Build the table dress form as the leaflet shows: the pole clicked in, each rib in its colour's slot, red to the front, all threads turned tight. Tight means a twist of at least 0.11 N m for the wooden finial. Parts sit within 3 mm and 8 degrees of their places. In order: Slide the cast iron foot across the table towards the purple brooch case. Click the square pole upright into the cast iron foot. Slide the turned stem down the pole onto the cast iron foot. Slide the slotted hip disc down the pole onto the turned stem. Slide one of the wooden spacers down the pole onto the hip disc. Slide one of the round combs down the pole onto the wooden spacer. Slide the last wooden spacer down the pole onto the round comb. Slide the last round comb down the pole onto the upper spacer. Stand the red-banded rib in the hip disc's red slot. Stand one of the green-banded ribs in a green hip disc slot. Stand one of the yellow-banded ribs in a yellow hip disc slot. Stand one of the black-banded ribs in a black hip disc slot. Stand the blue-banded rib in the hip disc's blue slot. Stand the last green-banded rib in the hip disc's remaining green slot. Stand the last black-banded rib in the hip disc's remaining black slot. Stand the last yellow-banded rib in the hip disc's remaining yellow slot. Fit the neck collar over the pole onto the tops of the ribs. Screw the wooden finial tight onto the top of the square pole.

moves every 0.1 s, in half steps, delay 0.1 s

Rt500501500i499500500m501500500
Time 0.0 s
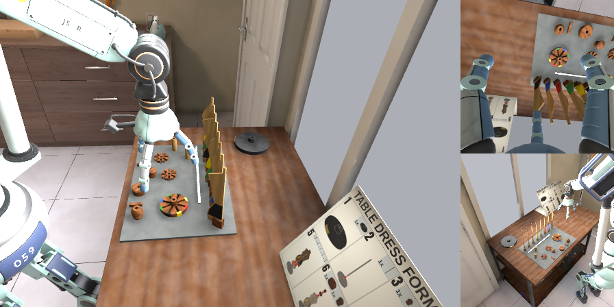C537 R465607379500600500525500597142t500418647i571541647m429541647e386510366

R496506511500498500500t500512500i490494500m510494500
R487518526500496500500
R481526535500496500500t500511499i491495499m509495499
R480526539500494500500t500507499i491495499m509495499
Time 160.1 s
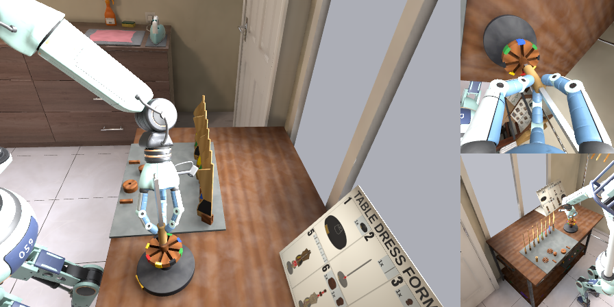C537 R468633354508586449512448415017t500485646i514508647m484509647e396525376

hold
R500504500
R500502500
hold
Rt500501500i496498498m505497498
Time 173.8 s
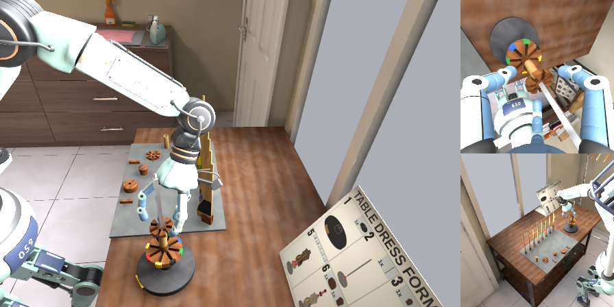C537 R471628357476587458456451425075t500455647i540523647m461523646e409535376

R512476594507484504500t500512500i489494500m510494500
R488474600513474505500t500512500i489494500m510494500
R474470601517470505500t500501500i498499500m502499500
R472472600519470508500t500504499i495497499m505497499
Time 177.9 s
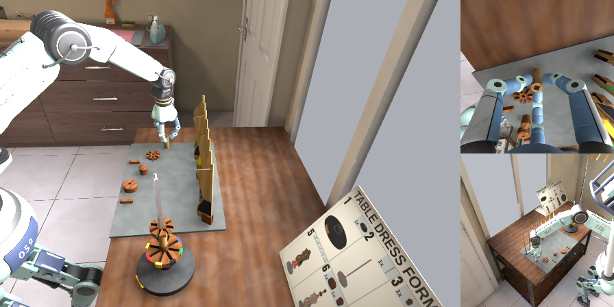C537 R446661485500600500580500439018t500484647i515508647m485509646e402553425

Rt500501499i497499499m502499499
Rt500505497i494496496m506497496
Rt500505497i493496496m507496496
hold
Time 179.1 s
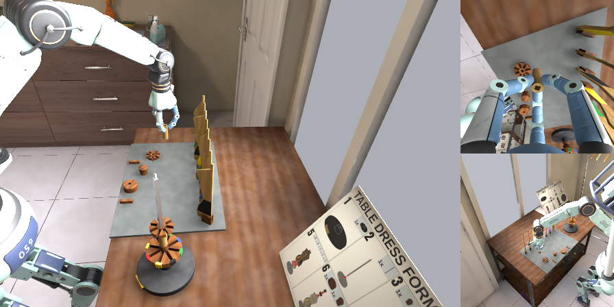C537 R449639470500600501576500435015t500485646i513507646m486509646e397536410

R516434411500510500500
R516434411500510500500
R516434411498510502500
R514436411498510502500
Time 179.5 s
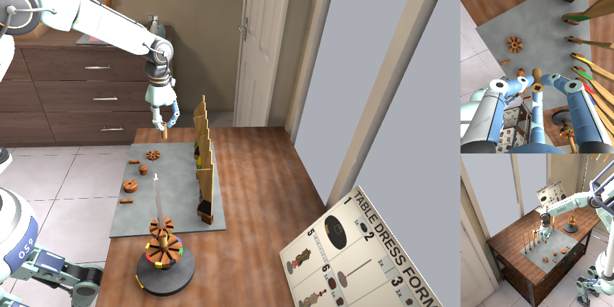C537 R452624450500600501571501430015t500485646i513507646m486509646e391526396

R516436411498510500500
R516434409498510500500
R514436411498510502500
R514438409498510502500
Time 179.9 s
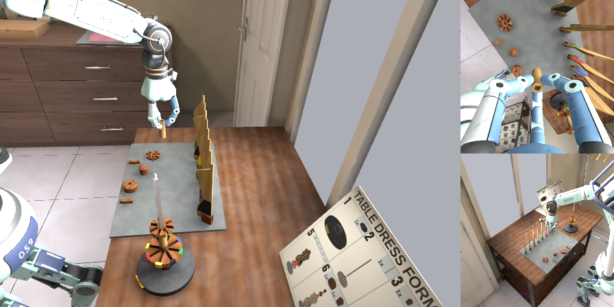C537 R455610430500600501566500424015t500485646i513507646m486509646e384520385

R516442407498510500500
R517446403498510500500
R517452403498510502500
R517454402498510500500
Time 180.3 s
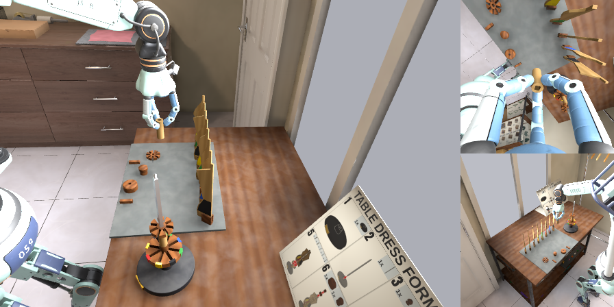C537 R459597410500600501560500420015t500485646i513507646m486509646e379517377

R518456400498510500500
R516458399498510500500
R516458399498510500500i494496497
R518458400498510502500
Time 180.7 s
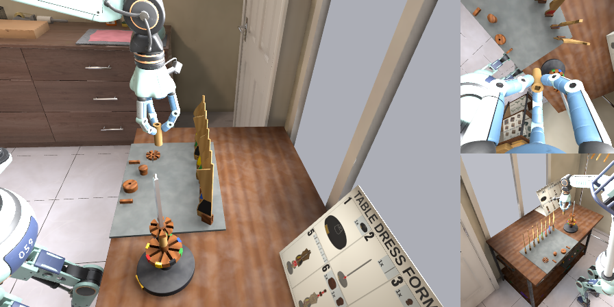C537 R462588388500600501553500415015t500485646i513507646m486509646e377516373

R518456400498510502500
R518458400498510500500
R516460399498510500500
R514474411498508500500
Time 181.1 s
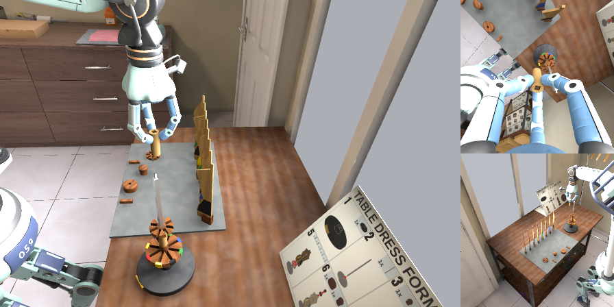C537 R466578365500600501547500411015t500485646i513507646m486508646e380517369

R512490427498506500500
R509498457
R505500487498502500500
hold
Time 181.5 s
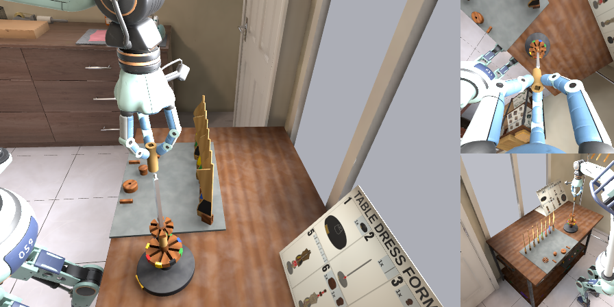C537 R468575353500600500543500410015t500485646i513507646m486508646e383518367

hold
R499510504498502500500
R499518506496504497500
R499518504496504497500
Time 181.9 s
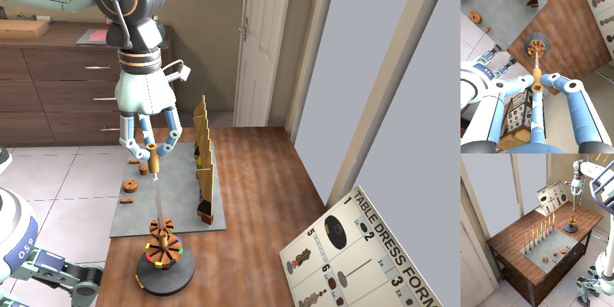C537 R468576353500600499542499409015t500485646i513507646m486508646e382518367

R500516502
R500518500
R500518500
R500516500
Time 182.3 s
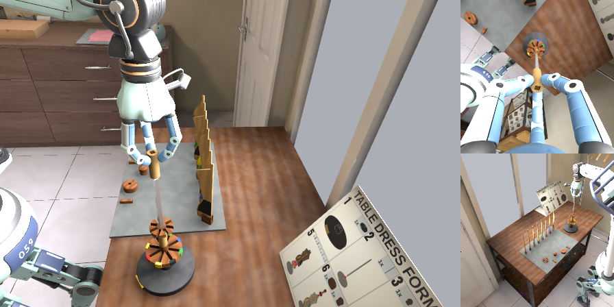C537 R468581353501600498541497409015t500485646i513507646m486508646e381517368

R500516500
R500510500
hold
R500500500
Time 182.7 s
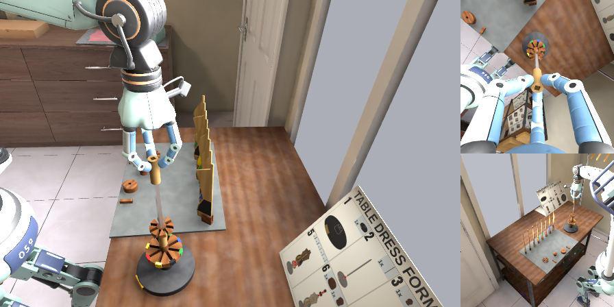C537 R468583353502600498541497409015t500485646i513507646m486508646e381517368

hold
R500506500
R500534500t500504499i495496498m505497498
R500560500496500497500t500503499i496497498
R498560502485500493500m504498498
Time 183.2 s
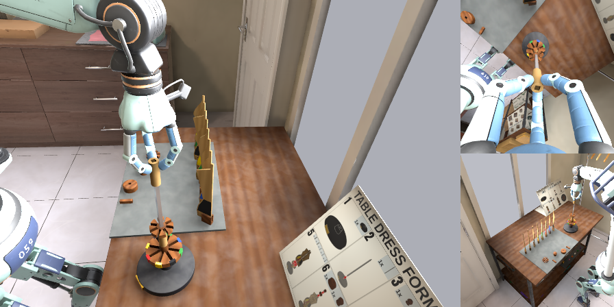C537 R468588353502600497541497409016t500485647i514507647m486509646e381517368

R497546505472500488500
R496536507466500485500
R496532507467500483500i496497498
R496530507467500483500t500502499m504497498
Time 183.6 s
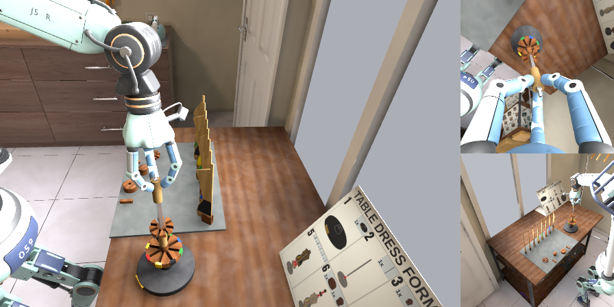C537 R468598353511597477539475412016t500485646i514507647m485509646e377516371

R497532505466500485500
R497538505470500488500i496498498
R499546506476500489500
R497558504487500493500
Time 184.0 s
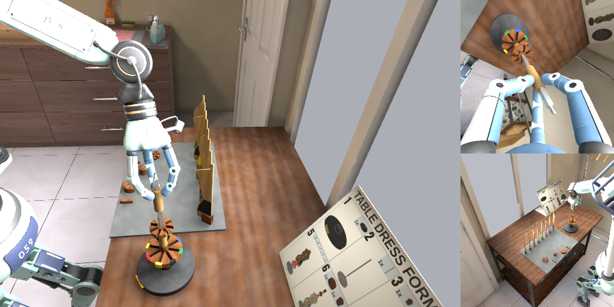C537 R468606354520587456536451420017t500485646i515508647m485510647e377516373

R498568502
R500554500
R500530500
R498512500t500501500i494498497
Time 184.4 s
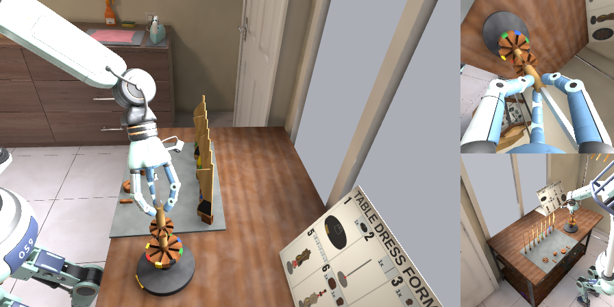C537 R468617354522585452534448422017t500486646i515508647m484509647e381517374

R500504500
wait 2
Ri496498498m504498498
Ri499499500m502499500
Rt500499500i501501500m499501500
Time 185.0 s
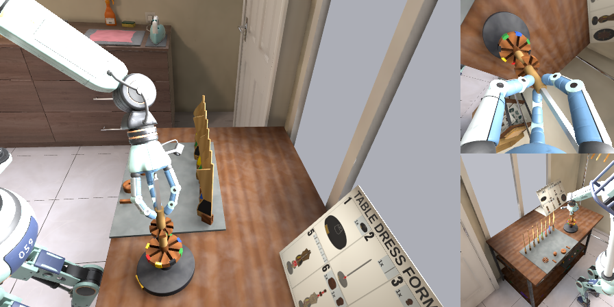C537 R468619354522585453534448422017t500486646i515508647m484509647e382518374

Rt500496500i503502500m497502500
Rt500494500i504503500m496503500
Rt500493500i505503499m495503499
Ri503502500m498501500
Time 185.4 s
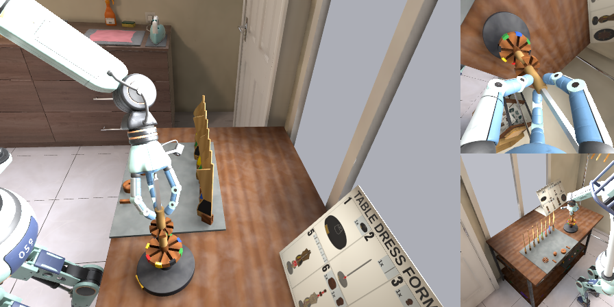C537 R468619354522585453534448422025t500481646i518510647m481511647e382518374

Rt500497501
Rm501499500
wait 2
R493474515
R485452536500498500500t500494500i504502500m495503500
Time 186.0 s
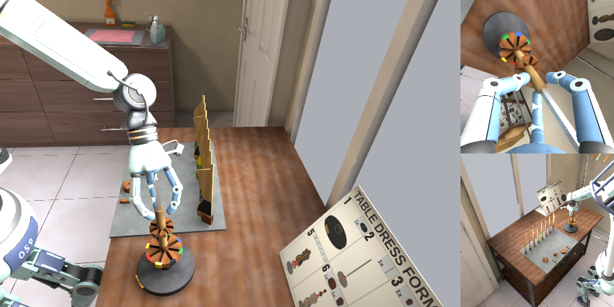C537 R468619354522585453534448422030t500477647i520512647m480512647e382518374

R473464562501492504500t500482500i515508500m485509500
R467492583502486511500t500482500i515509500m484509500
R472520590503476517500
R475538593504466521500
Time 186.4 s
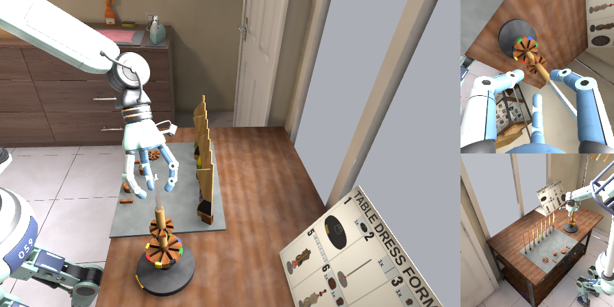C537 R462612366522586454540449424056t500463647i531518647m469518647e376515375

R475546593506462524500
R475548595506460524500
R475548593506460524500
R477548593508462522500
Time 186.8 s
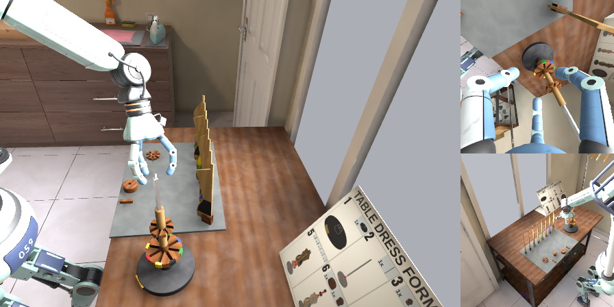C537 R457621387519590462567460438067t500458647i536521647m464521647e379517379

R477548593508460520500
R476548591508460520500
R476548591509458518500
R477546593509458516500
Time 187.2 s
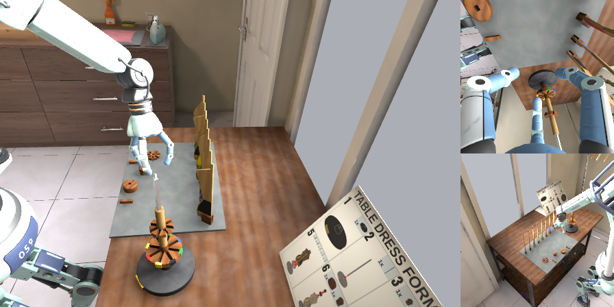C537 R451633410514595472590476463068t500458647i536521647m464521647e386521388

R477546593509458518500
R478548591509458516500
R478548591511458514500
R477548593511458514500
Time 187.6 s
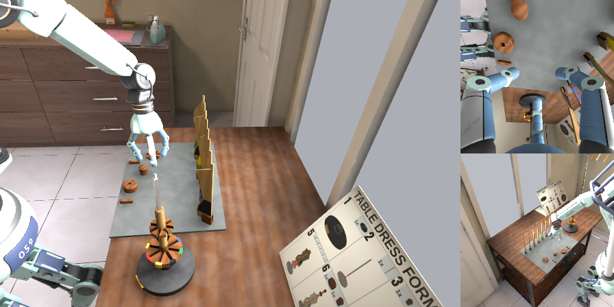C537 R445643431510598481599489492068t500458647i536521647m464521647e391527398

R477546593512458513500
R478546591512458511500
R476548591513458509500
R477548593513456509500
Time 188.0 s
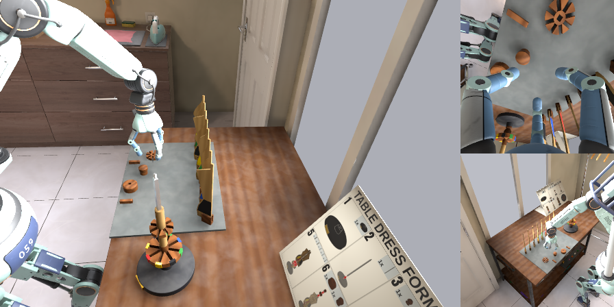C537 R441652448506599490598497519068t500458647i536521647m464521647e394532406

R479544588513460509500
R481538576511466508500
R489524543507478505500
hold
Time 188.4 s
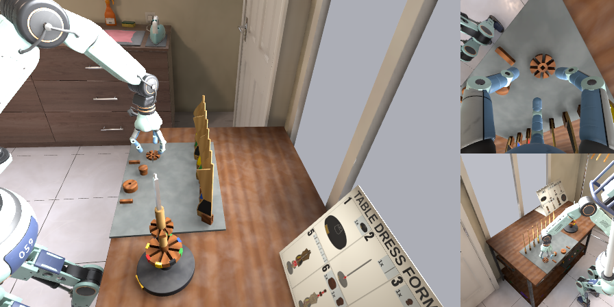C537 R435662469500600498587501549068t500458647i536521647m464521647e397541417

hold
R500500500
R502504502
R502520502
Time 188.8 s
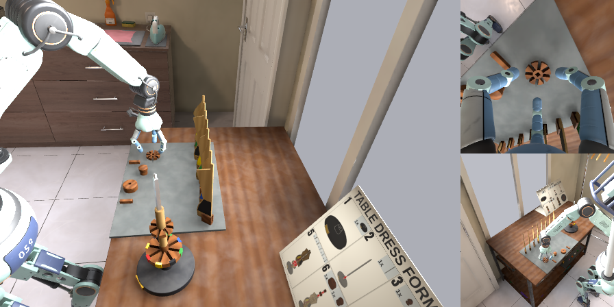C537 R435662469500600500586500550068t500458647i536521647m464521647e398542417

R502538500
R502542500
R500538502
R500520500
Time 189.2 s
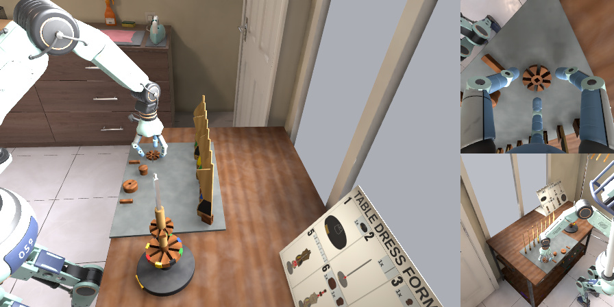C537 R435669469500600500586501550068t500458647i536521647m464521647e400545419

R500506500
Ri501500500
hold
Rt500506500i495497500m505497500
Rt500502500i498499500m502499500
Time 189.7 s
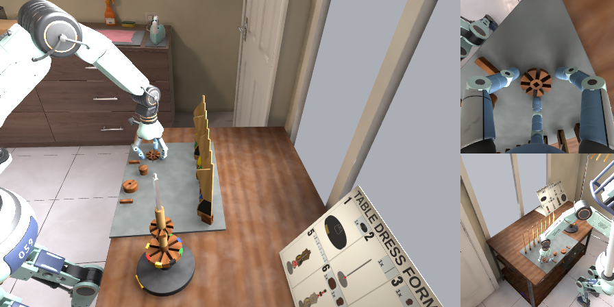C537 R435671470500600500587500550067t500458647i536521646m464521646e400546420

R500502500t500505499i494496499m506497499
Rt500506498i491495498m509495498
hold
R500500498t500505499i493496499m506497499
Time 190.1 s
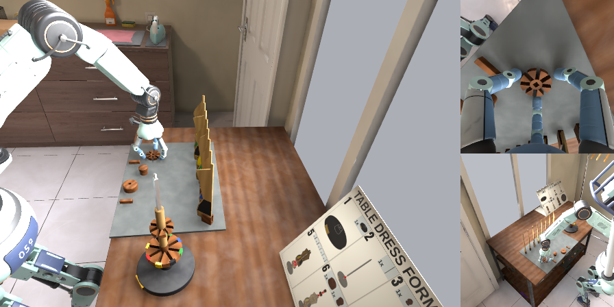C537 R435671470500600500587500550054t500465646i530517645m470517645e400546420

Rt500504500i495497500m504498500
Rt500504500m504498500
Rm505497499
R500498500t500504499
R500488500500502500500
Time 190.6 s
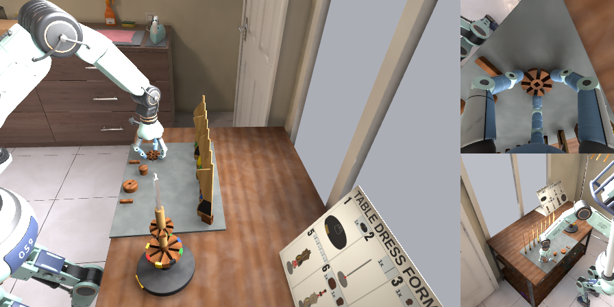C537 R436671470500600500586500550051t500466646i529516646m471517646e400546420

R500478500
R500472500i495497498
R500472500
R500484500
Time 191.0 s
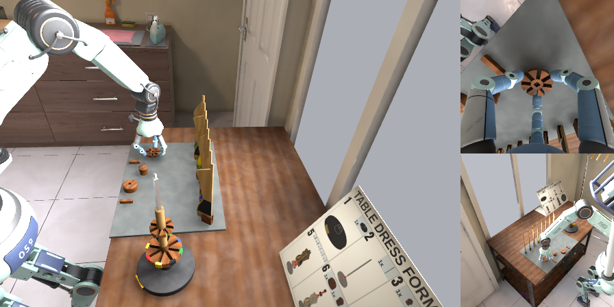C537 R436666469500600500587500549050t500466646i528516646m471516646e399543418

hold
R500500502
hold
R500492500
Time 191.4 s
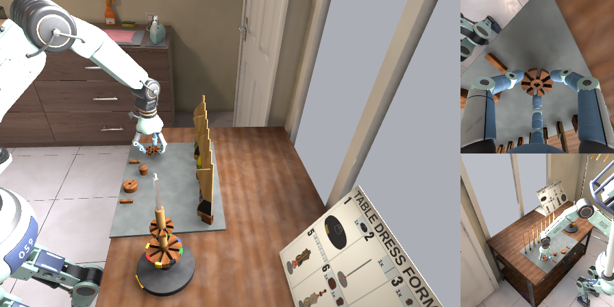C537 R435665470500600500587500549050t500466646i528516646m471516646e399543418

R500462498
R501430494
R508420471500508500500
R515424444500516500500
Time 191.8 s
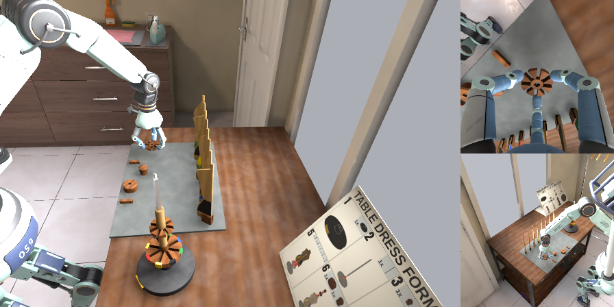C537 R436654468500600500587500549050t500466646i528516646m471516646e395536412

R520428429500520500500
R521432423500520500500
R522432421498522502500
R522432421498522502500
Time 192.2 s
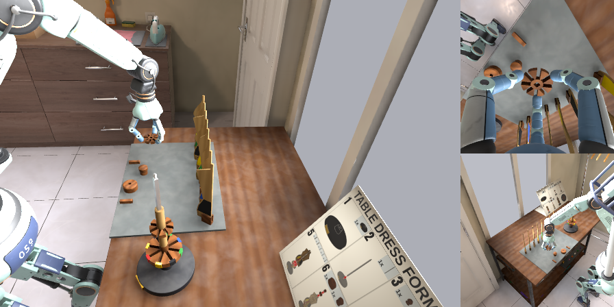C537 R440639453500600501594499535050t500466646i528516646m471516646e390526398

R523432423498520500500
R521432423498522500500
R521432423500522502500
R523434423500520502500
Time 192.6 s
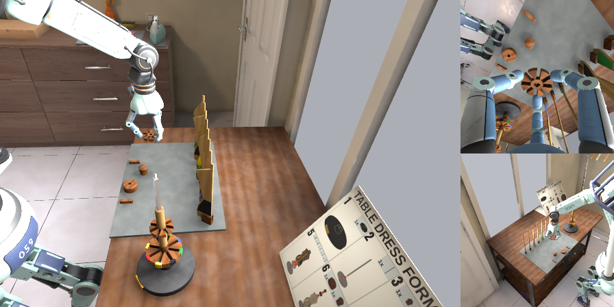C537 R445624436500600501598500519050t500466646i528516646m471516646e383520387

R523434425498520500500
R521434425498522500500
R521434423498522500500
R523434423498522500500
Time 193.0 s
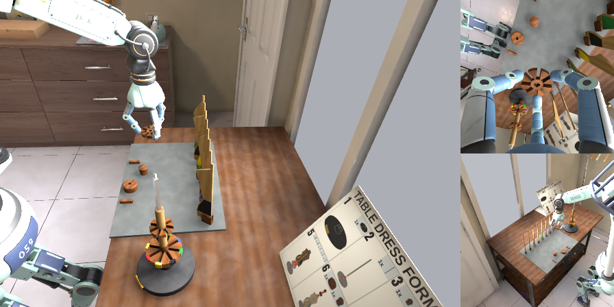C537 R450609419500600501600500503050t500466646i528516646m471516646e377516379

R523432423498522500500
R521432423498520502500
R521434423498520502500
R524436419498522500500
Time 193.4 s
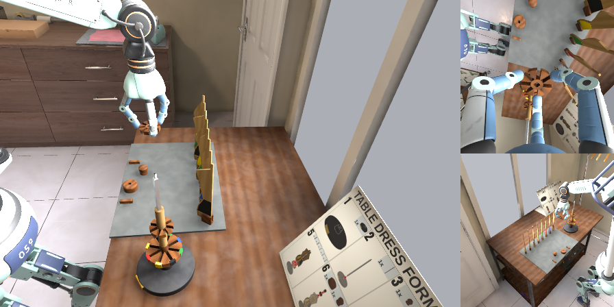C537 R454594401500600501599500487050t500466646i528516646m471516646e373515374

R525448415498522500500
R526458409498522500500
R527474403498522502500
R528490401498522502500
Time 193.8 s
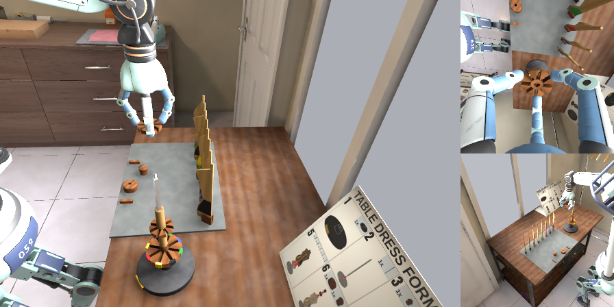C537 R460583382500600501596500471050t500466646i528516646m471516646e375515372

R528498398498522500500
R528502401498520500500
R526512411498518500500
R520522431498516500500
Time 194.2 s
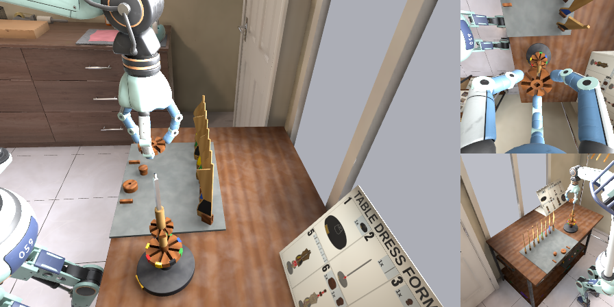C537 R465582363500600501590501457050t500466646i528516646m471516646e379516369

R512518460
R505506487
hold
hold
